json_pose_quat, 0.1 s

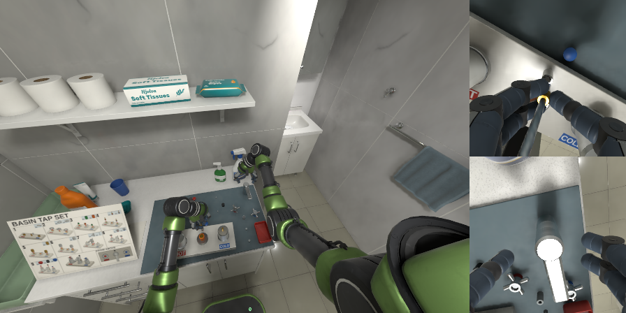R 667 -193 1047, 0 -4 -100, -12 -99 4, 66, tips 0 -43 145, 12 41 147, -12 41 146. L 469 81 1027, -2 4 -100, 37 -93 -4, 0, tips 0 10 145, 12 -7 147, -12 -8 147. Base. Camera 115 -16 1792, 71 -14 -69, -19 -98 0
{"right": {"position": [0.667, -0.193, 1.047], "rotation": [0.022, 0.998, -0.058, 0.002], "gripper": 0.066, "thumb": [0.000, -0.043, 0.145], "index": [0.012, 0.041, 0.147], "middle": [-0.012, 0.041, 0.146]}, "left": {"position": [0.469, 0.081, 1.027], "rotation": [0.020, -0.982, -0.189, 0.005], "gripper": 0.000, "thumb": [0.000, 0.010, 0.145], "index": [0.012, -0.007, 0.147], "middle": [-0.012, -0.008, 0.147]}, "base": [0.000, 0.000, 0.000]}

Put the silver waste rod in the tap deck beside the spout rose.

{"right": {"position": [0.667, -0.194, 1.048], "gripper": 0.067, "middle": [-0.012, 0.042, 0.147]}, "left": {"position": [0.469, 0.083, 1.025], "rotation": [0.023, -0.982, -0.189, 0.004], "thumb": [0.000, 0.004, 0.143], "index": [0.012, -0.001, 0.144], "middle": [-0.012, -0.004, 0.145]}}
